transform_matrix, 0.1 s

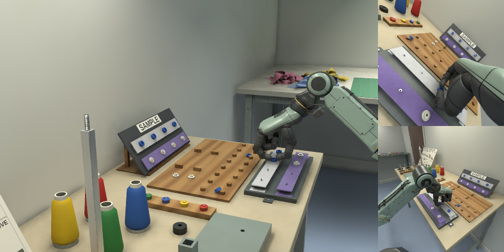R 564 -76 831, 0 0 -100, 98 20 0, 4, tips 22 38 129, 25 68 131, 8 53 80, -13 50 72. Camera 345 1061 1272, 38 -88 -28, -92 -39 -1
matrix: -0.200 0.980 0.004 0.564 0.980 0.200 -0.003 -0.076 -0.003 0.003 -1.000 0.831; gripper: 0.004; thumb: 0.022 0.038 0.129; index: 0.025 0.068 0.131; middle: 0.008 0.053 0.080; ring: -0.013 0.050 0.072

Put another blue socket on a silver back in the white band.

matrix: -0.200 0.980 0.004 0.564 0.980 0.200 -0.002 -0.076 -0.003 0.003 -1.000 0.832; gripper: 0.005; thumb: 0.023 0.037 0.129; index: 0.025 0.069 0.131; ring: -0.013 0.049 0.072
